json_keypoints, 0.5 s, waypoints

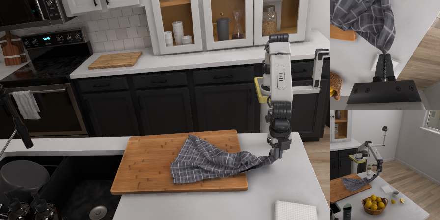R 680 -71 139, -1 -1 -100, -35 94 0, 3. Camera 1486 -233 819, -84 -23 -49, -17 97 -16
{"arm": {"points": [681.3, -70.3, 259.2, 683.7, -82.0, 139.3, 675.8, -60.7, 139.2]}}

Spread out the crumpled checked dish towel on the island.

{"arm": {"points": [726.4, -39.0, 300.8, 722.0, -55.4, 181.4, 710.0, -34.4, 181.4]}}
